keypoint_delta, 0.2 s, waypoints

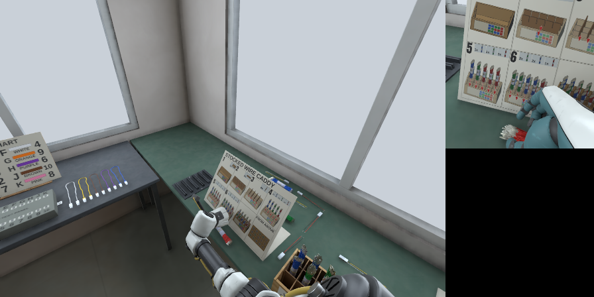R -41 748 590, -27 87 41, 84 0 55, 20, tips 15 23 124, 15 71 125, 7 44 74, -10 40 66, -22 39 59. Base. Head -40 32. Camera 1574, 0 53 85, 100 0 0

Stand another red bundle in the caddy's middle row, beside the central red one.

R496529507502500503494499499t500501500i500500500m500499499r500500499l500500500 B500500500 E501500
